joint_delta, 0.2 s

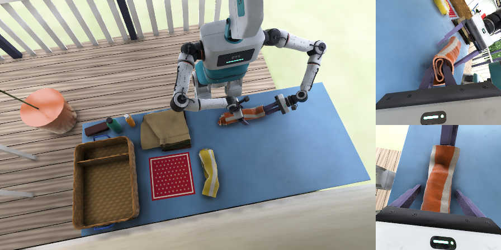R joints 89 26 -110 115 -102 42 5, 359 54 20, 2 50 -87, 100 -5 0, 115. L joints 45 71 -72 105 134 -51 150, 374 164 33, -1 -85 -53, -51 -45 73, 26. Torso joints 331. Base. Camera 850 -400 1296, -37 6 -93, 22 98 -3

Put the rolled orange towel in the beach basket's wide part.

R500500500500500500500460 L500500500500500500500499 B500500500
